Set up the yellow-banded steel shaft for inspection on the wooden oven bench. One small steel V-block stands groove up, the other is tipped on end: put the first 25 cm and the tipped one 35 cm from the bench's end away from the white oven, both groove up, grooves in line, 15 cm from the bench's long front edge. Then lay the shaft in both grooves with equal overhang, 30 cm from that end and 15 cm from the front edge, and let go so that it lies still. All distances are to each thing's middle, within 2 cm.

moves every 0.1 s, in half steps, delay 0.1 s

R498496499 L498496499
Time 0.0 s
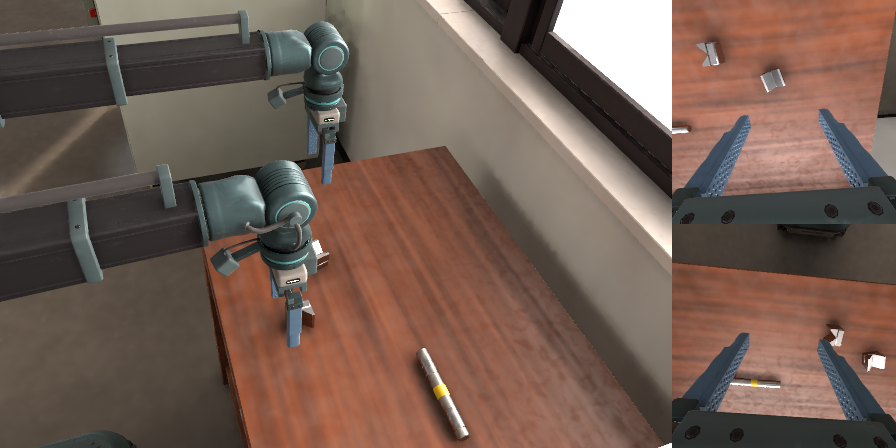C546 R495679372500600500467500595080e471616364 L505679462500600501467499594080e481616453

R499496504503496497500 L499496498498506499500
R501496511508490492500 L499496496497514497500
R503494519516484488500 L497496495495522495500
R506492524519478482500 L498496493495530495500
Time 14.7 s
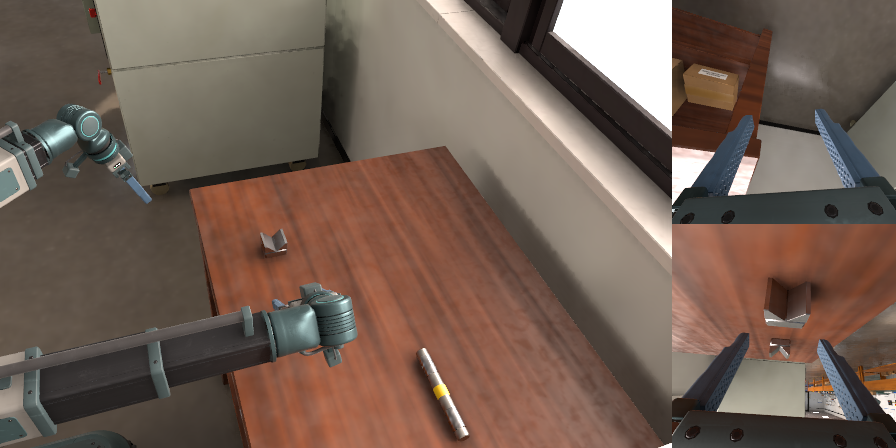C546 R499724415477570568406500467080e489680366 L399739502526594522434501575072e369680466

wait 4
R499500498 L498502499
R499512498e502516499 L498512499e500516500
R499528498e502532501 L498530499e500532500
R499544498e501542502 L499544498e502542501
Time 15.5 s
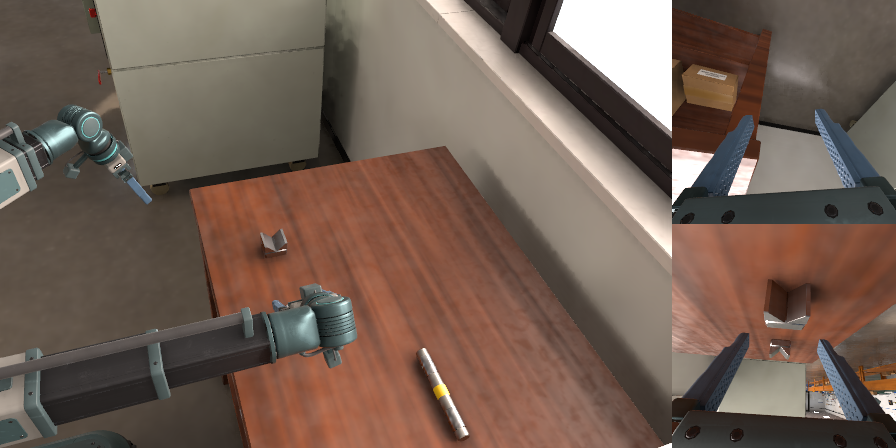C546 R499725415477570568406500467080e489681366 L399740502526594522434500575072e370681466

R501550498e501548502 L499550498e504548501
R500544500e502546501 L499546498e500546500
R498532499e502538499 L498534499e500538500
hold
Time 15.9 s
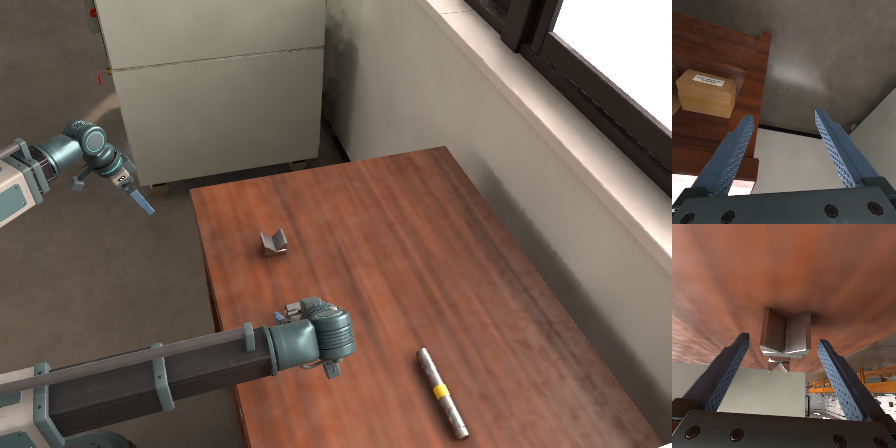C546 R499735415477570567406500467080e489691366 L399750502526594522434500575072e370691466

hold
hold
R498498499500500500460
R498498499500500500460
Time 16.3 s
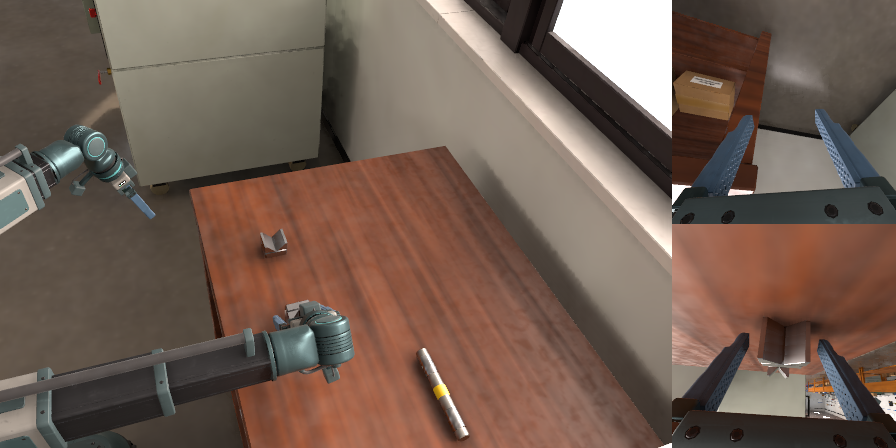C546 R499737415477570568406500467080e489693366 L399752502526594522434500575072e369693466

R498498499500500500460
hold
hold
hold
hold
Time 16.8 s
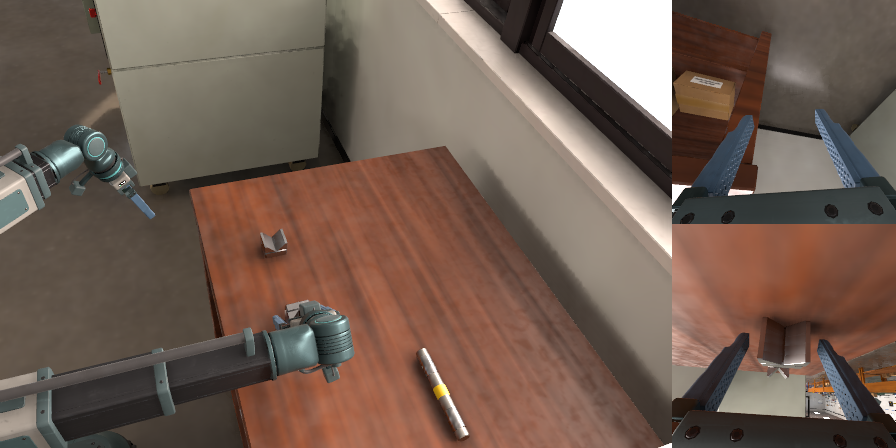C546 R499737415477570567406500467078e489693366 L399752502526594522434500575072e369693466

R499496498500500500460
R499496498500500500460
R499496498500500500490
R498490499504500501490
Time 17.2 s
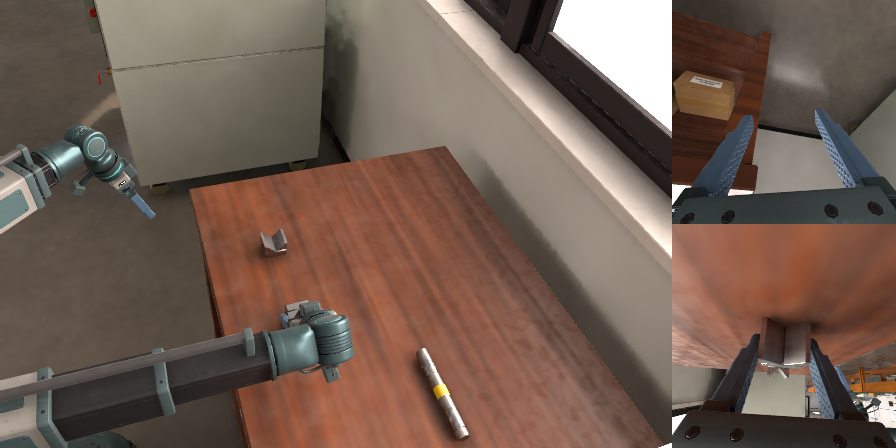C546 R499737415477570568406500467050e489693366 L399752502526594522434500575072e369693466

R498480499511502505490
R493470511516504509500
R486462527517508515500
R481458540518510519500
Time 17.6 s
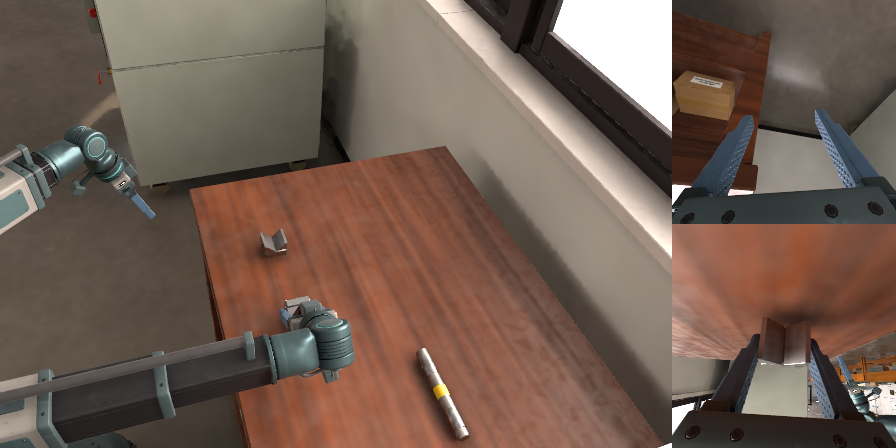C546 R498734417475564573405499469050e489693364 L399752502526594522434500575072e369693466

R481456549515512521500
R483466539506520533500
R491480518489536555500
R498490501478550575500
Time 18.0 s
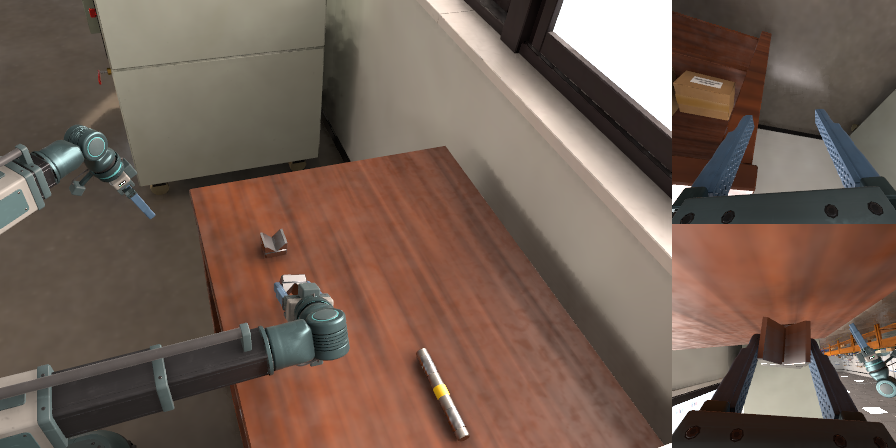C546 R495727426473554580404480481050e488693368 L399752502526594522434500575072e369693466

R499492498473558586500
R499494498469560591500
R499496498469560593500
R499496498469560593500
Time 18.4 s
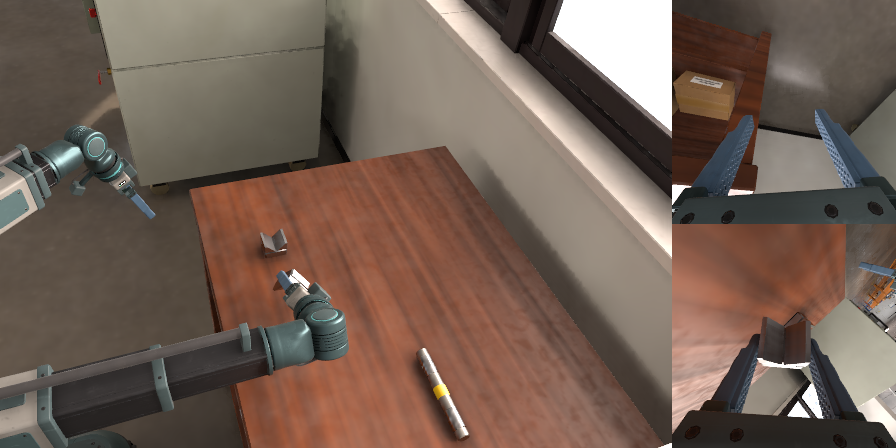C546 R495727426473553580436428526050e488693368 L399752502526594522434500575072e369693466

R499494498469560593500
R499494498469560593500
R499494498469562593500
R499496498469562593500
